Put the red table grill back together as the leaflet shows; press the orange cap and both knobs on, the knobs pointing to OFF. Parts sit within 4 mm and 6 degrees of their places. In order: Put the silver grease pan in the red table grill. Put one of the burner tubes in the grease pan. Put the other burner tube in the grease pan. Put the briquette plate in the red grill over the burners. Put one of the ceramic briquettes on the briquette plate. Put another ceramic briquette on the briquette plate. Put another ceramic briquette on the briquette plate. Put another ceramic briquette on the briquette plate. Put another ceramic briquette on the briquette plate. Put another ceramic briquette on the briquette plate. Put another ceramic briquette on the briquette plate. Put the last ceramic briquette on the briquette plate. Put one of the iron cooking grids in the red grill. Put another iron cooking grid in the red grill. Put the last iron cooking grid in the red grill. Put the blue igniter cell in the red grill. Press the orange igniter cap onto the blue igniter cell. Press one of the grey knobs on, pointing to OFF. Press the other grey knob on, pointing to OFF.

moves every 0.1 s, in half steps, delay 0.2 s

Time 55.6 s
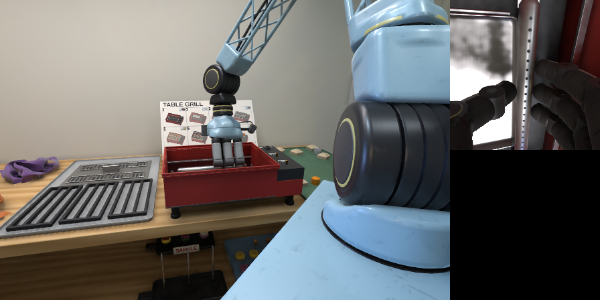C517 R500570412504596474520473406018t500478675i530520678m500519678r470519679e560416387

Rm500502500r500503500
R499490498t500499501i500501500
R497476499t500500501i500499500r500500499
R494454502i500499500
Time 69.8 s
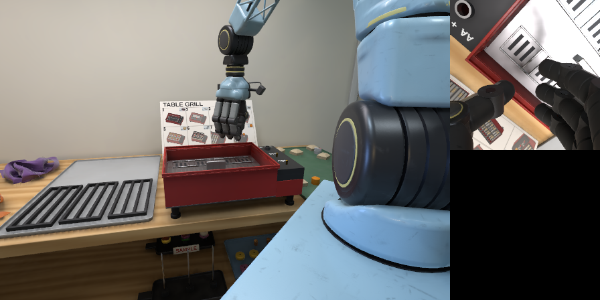C517 R507544447500600501442500419043t500467680i530539683m500533682r470539683e556406366

Rt500458492i500556475m500539493r500556475
Rt500476493
Ri500511491r500511491
Rt500495498
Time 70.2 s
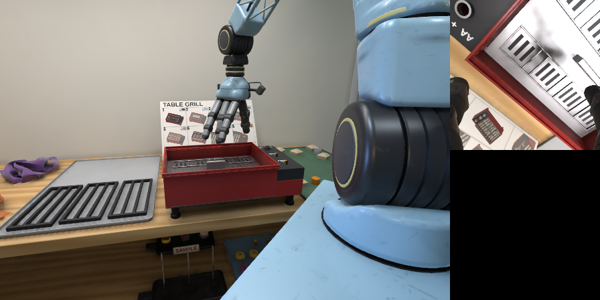C517 R507544447500600501442500419149t500415679i530618663m500587679r470618663e556406366

Rt500500499m500498500
R506496504t500504499m500495500
R512494512500502500500t500507500m500492500
R526496526498510501500t500509500m500490500
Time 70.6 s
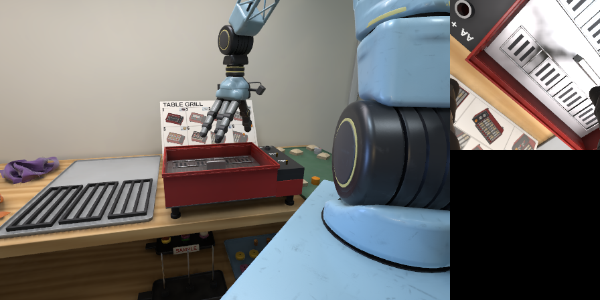C517 R508544447500600501442501419152t500410676i530624657m500587678r470625657e556406366

R536502539498522501500t500510500m500490500
R540506542500542500500t500509500m500490500
R536506537500558500500t500508500m500490500
R533504531500568500500t500506500m500489500
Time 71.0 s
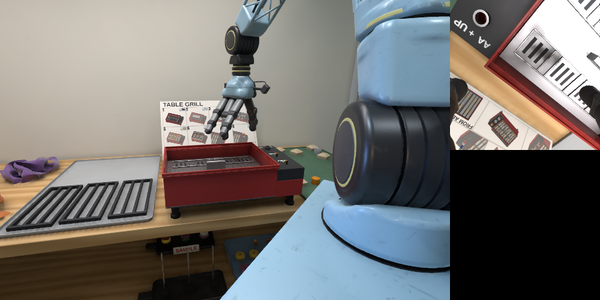C517 R515544454500600500429500430129t500422676i530625657m500574678r470625657e557407369

R533504531500570500500t500506500m500489500
R531504532500570500500t500507499m500489500
R531504530501568502500t500508499m500489500
R531504532501568502500t500508500m500489500
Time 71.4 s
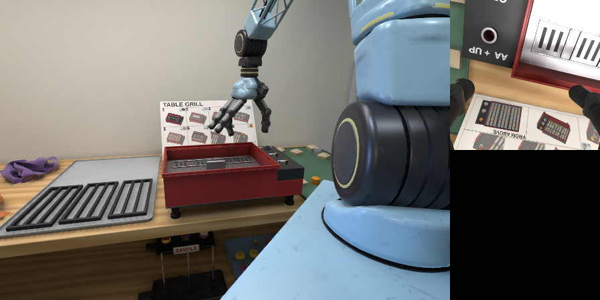C517 R521545461499600499404499474108t500429677i530625657m500561678r470625657e557408373

R531504532500568500500t500508499m500489499
R531504532500570500500t500509500m500489494
R531504532502570499500t500509500m500489489e502508514
R532504530503568501500t500510500m500494492e502508514
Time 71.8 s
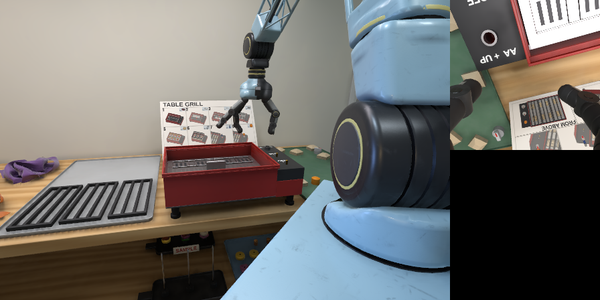C517 R528546468499600500403499525085t500439676i530625657m500546676r470625657e555410376

R531504532501568502500t500510500m500496493
R529504531501570502500t500509497m500497494
R531504530502570499500t500510492
R531504532502568499500t500511488
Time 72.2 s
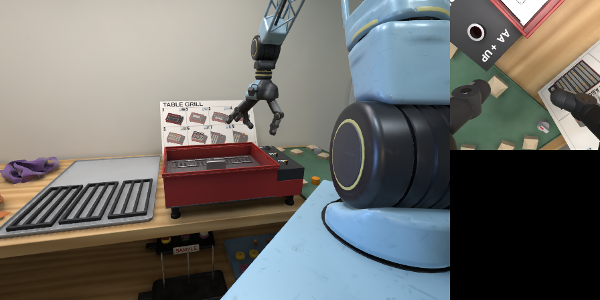C517 R535547474498600501428498569065t500450675i530625657m500538665r470625657e555412380

R531504532502568499500t500505493
R531504532503570501500t500504493
R531504530503570501500t500502496m500499500
R531504530502568499500t500502502i500497502m500493498r500497502
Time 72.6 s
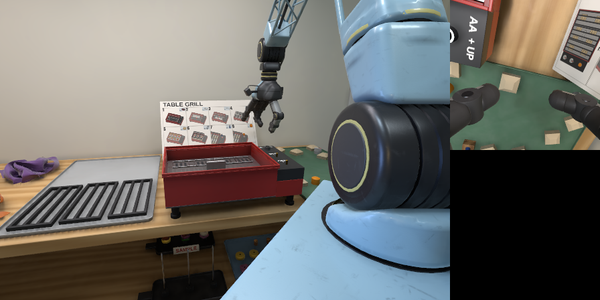C517 R542547481499600502472498596053t500460665i530625657m500537663r470625657e553414383

R531504532502568499500t500497502i500501500m500499500r500499500
R531504530502568499500t500500499i500501499m500500501r500501499
R531506532502570499500t500500496m500503501
R531510537502570499500m500502500
